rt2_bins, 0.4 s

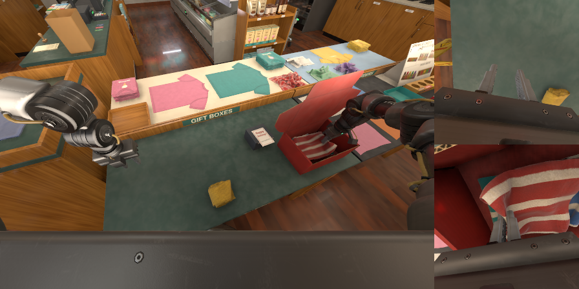R 597 -588 871, 11 -4 -99, -33 94 -7, 5. L 380 318 1021, 14 5 -99, 34 -94 0, 36. Base. Head 0 54. Camera 123 0 1499, 58 0 -81, 0 -100 0

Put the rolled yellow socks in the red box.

0 129 125 130 128 128 128 151 128 128 128 128 128 128 171 128 128 128 128 128
